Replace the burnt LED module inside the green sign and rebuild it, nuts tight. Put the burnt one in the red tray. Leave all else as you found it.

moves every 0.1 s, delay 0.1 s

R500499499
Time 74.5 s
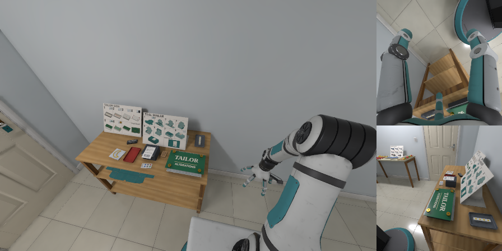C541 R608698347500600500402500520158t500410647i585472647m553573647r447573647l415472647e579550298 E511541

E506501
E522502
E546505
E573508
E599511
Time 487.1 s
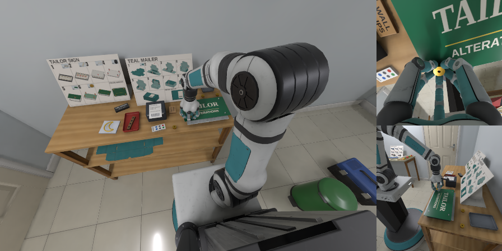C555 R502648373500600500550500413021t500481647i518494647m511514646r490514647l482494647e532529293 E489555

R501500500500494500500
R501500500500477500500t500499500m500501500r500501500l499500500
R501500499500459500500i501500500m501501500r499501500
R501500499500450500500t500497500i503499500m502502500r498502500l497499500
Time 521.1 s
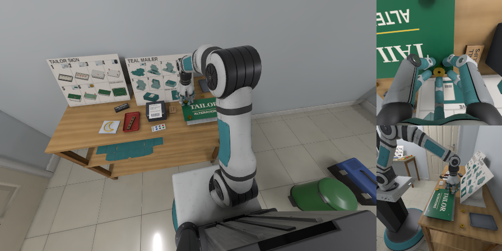C555 R496648406500600500421500562037t500474647i525492646m515522646r484521647l475492646e525540318 E489555

R501499500500449500500
R501499499500449500500
R501499499500449500500
R501499499500449500500
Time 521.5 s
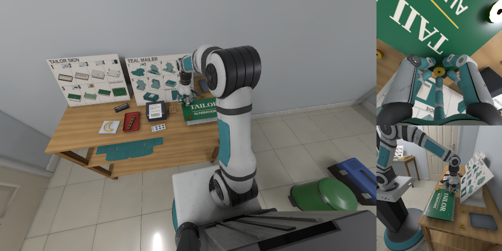C555 R496648406500600500400500499037t500474647i525492646m515522646r484521647l475492646e525540318 E489555

R501499499500449500500
R501499499500449500500
R501499500500449500500
R501499500500449500500
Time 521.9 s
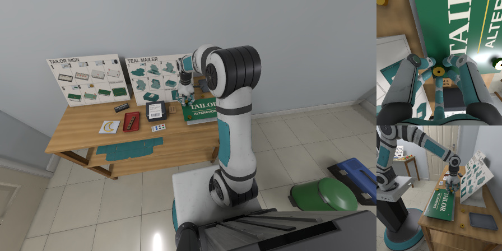C555 R496648406500600500429500430037t500474647i525492646m515522646r484521647l475492646e525541318 E489555

R501499499500449500500
R501499499500449500500
R501499499500460501500
R501499499500481501500
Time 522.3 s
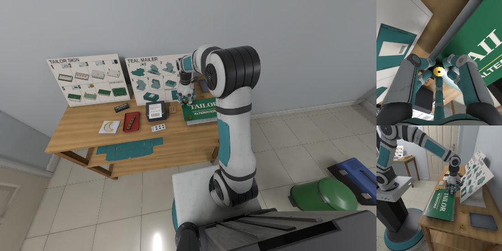C555 R496648406500600500498500400037t500474647i525492646m515522646r484521647l475492646e525541319 E489555

hold
hold
Rt500502500i499501500m499499500r502498500l501500500
R502498500501501500500t500505500i496502500m498496500r503496500l504501500
R502498500501502500500t500505500m498496500r503496500
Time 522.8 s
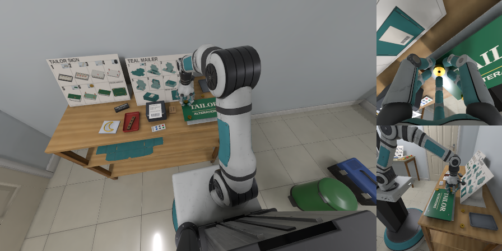C555 R496648406500600499514499401036t500474647i524492646m515521646r485521647l475492646e525541318 E489555

Rt500505500i496501500m497496500r504495500l504502500
R501499499500502500500t500505500i495501500m497496500r504495500l504502500
R501499499500505500500t500505500m497496500r504495500l504502500
R501499499500522500500t500501500i495501500m497496500r501499499l505501500
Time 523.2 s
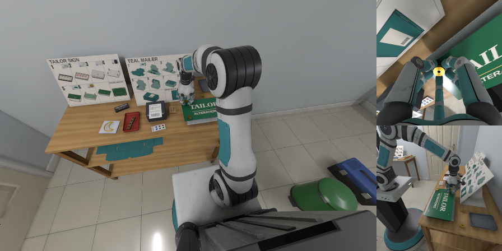C555 R497648406500600500512500401025t500480647i520494647m512517647r488516647l480494647e525540318 E489555

R501499499500541500500t500502499i499500499m499499499r502497498l501500499
R501500499500549500500t500505497i495502497m497496497r504493496l506501497
R501500499500551500500t500509496i491504495m494493495r507489494l510503495
R501499499500551500500t500511494i488505493m492490493r508487492l513503493
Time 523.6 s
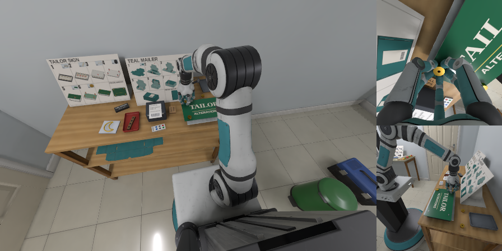C555 R497648406500600500462500407022t500481647i518493647m511515646r490516647l481494647e525540318 E489555

R501499499500551500500t500510495m493491494
R501499499500552500500i489505494
R501499499500552500500
R501499499500553500500r507487493
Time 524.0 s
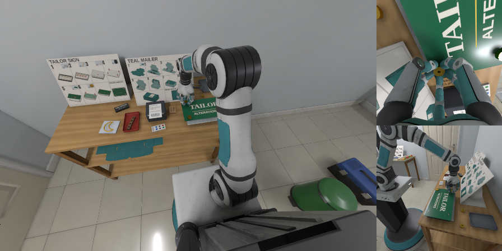C555 R497648406500600500408500460020t500482647i517494646m511515646r490515647l482495646e525540318 E489555

R501499499500554500500
R501499499500554500500
R501499499500553500500
R502499499500553501500
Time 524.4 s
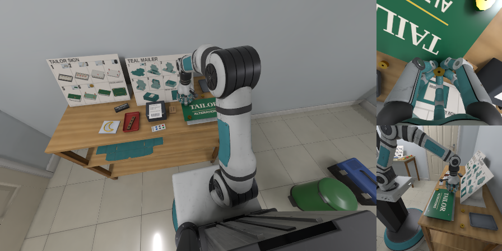C555 R496648406501600500412501548020t500482647i517494646m511515646r490515647l482495646e525541318 E489555

R502499499500554501500
R501499499500554500500
R501499499500553500500
R501499499500553500500
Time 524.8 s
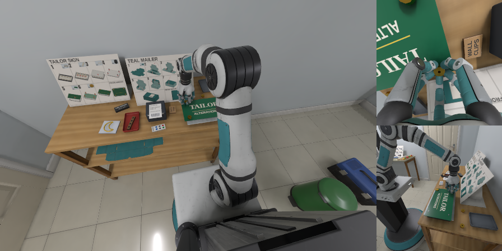C555 R496648406500600500473500596021t500482647i517494646m511515646r490515647l482495646e525541318 E489555

R502499499500554501500
R502499499500554501500
R501499499500553500500
R501499499500553500500
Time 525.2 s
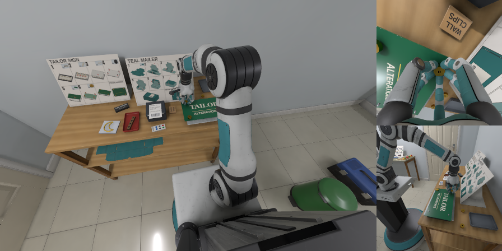C555 R497648406500600500551500586020t500482647i517494646m511515646r490515647l482495646e525541318 E489555

R501499499500553500500
R501499499500552500500
R501499499500551500500
R501499499500551501500
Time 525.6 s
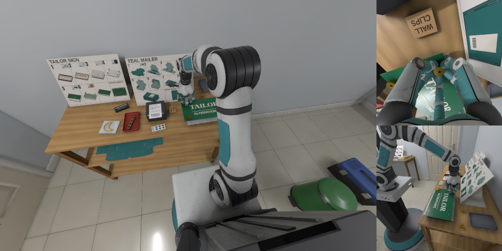C555 R496648406500600500597500525020t500482647i517494646m511515646r490515647l482495646e525541318 E489555

R501499499500551501500
R501499499500551500500
R501499499500551500500
R501499499500551500500
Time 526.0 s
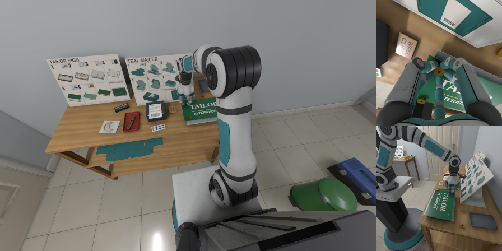C555 R496648406500600500591500459020t500482647i517494646m511515646r490515647l482495646e525541318 E489555

R501499499500549500500i489506494r506486493
R501499499500532500500
R501499499500512500500
hold
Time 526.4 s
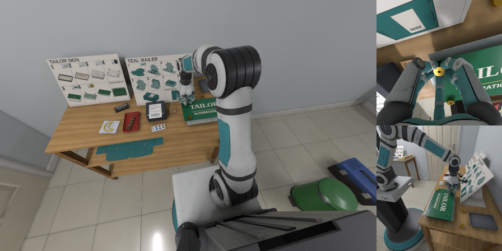C555 R496648406500600500548500412020t500482647i517494646m511515646r490515647l482494646e525541318 E489555

hold
Rt500505498i494503497m496495497r504493496l506501497
R501499499501499500500t500501500i499500500m500499500r500499500l501500500
R501499499501498500500t500499500i501500500m500501500r500501500l499500500
R501499499500495500500m501501500
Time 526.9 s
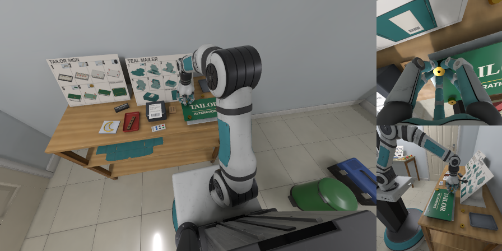C555 R496648406500600501547501412022t500481647i518494647m511516646r489515648l481494647e525540318 E489555

R501500499500478500500t500499499i501500499r499500499l499500499
R501500500500459500500m501501499r499501499
R501499499500450500500t500496500i504498500m503503500r497504500l496499500
R501499499500449500500t500494499i507497500m504505500r495507499l495498500
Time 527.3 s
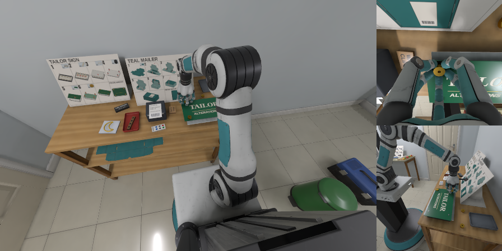C555 R496648406500600500584500446027t500479647i520494646m513517646r487517647l480494646e525540318 E489555

R501498500500449500500t500495500i505498501r497505500l496498501
R501499500500449500500m501502501
R501499499500449500500
R501499499500449500500r500499500
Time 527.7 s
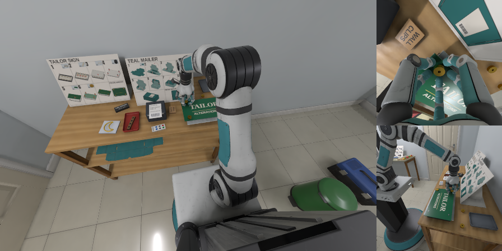C555 R496648406500600500598500520037t500474647i525492647m515521647r484522647l476492647e525541318 E489555

R501499499500449500500i499500500r500499500
R501499500500449500500
R501499500500449500500
R502499499500448500500
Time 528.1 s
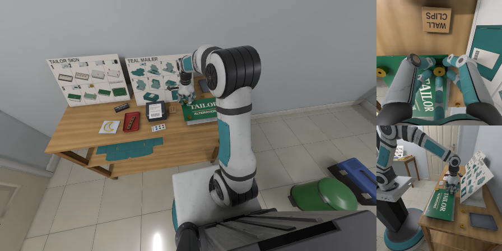C555 R496648406500600500564500577036t500474647i525492647m515521647r484521647l476492647e525541318 E489555

R502499499500447500500
R501499500500447500500
R501499500499447500500
R501499499499446500500
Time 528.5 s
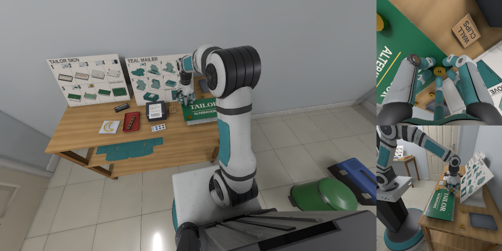C555 R497648406500600499480501598036t500474647i525492647m515521647r484521647l476492647e525541319 E489555

R501499499500446500500
R501499499500447500500
R501498499500447500500
R501499499500446500500
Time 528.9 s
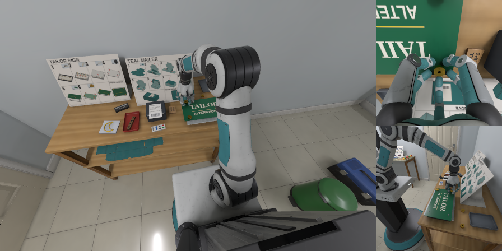C555 R497648406501600499421501562036t500474647i525492647m515521647r484521647l476492647e525541319 E489555

R501499499500446500500
R501499499500447500500
R501499499500447500500
R501499499500447501500
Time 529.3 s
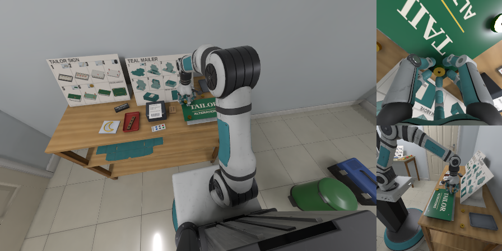C555 R497648406501600500403501476036t500474647i525492647m515521647r484521647l476492647e525541318 E489555

R501499500500448501500
R501499500501449500500
R501499499501449500500
R501499499500449500500
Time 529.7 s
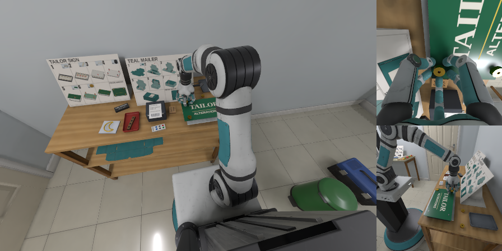C555 R497648406500600500448501415036t500474647i525492647m515521647r484521647l476492647e525540318 E489555

R501499499500449500500
R501499500500450500500
R501499499500466500500
R501499499500487500500
